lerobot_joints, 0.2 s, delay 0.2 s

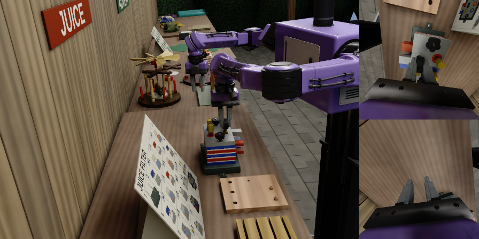R joints 127 107 56 126 -55 -121 4, 349 -434 1033, 0 0 -100, -86 51 0, 30. L joints 93 9 84 102 60 100 136, 374 -69 1015, 1 0 -100, 96 -27 1, 17. Torso joints 834. Base. Camera 818 1016 1548, -23 -89 -40, -96 28 -8
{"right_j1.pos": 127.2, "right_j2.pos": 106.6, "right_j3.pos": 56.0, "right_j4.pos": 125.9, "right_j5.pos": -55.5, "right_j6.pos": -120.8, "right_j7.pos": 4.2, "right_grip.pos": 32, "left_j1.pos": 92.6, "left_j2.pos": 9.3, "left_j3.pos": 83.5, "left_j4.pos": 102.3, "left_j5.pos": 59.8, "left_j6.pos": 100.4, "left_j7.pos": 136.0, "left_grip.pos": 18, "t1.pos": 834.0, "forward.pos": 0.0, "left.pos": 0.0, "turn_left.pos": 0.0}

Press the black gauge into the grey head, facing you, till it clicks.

{"right_j1.pos": 127.3, "right_j2.pos": 106.1, "right_j3.pos": 55.9, "right_j4.pos": 125.4, "right_j5.pos": -55.3, "right_j6.pos": -120.7, "right_j7.pos": 4.0, "right_grip.pos": 32, "left_j1.pos": 91.4, "left_j2.pos": 9.1, "left_j3.pos": 82.7, "left_j4.pos": 101.7, "left_j5.pos": 59.4, "left_j6.pos": 99.4, "left_j7.pos": 136.1, "left_grip.pos": 0, "t1.pos": 832.7, "forward.pos": -0.1, "left.pos": 0.0, "turn_left.pos": 0.0}
